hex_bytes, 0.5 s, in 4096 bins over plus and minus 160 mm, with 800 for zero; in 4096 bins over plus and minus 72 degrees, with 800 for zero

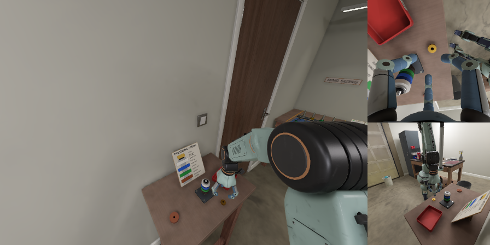R 204 608 409, 0 100 1, -19 1 -98, 56, tips 0 -36 146, 31 19 146, -32 17 146. Base. Camera 702, 0 45 89, 100 0 0

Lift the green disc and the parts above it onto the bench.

44F6BB5C87FD80675098E800800800800800800800800800800800800
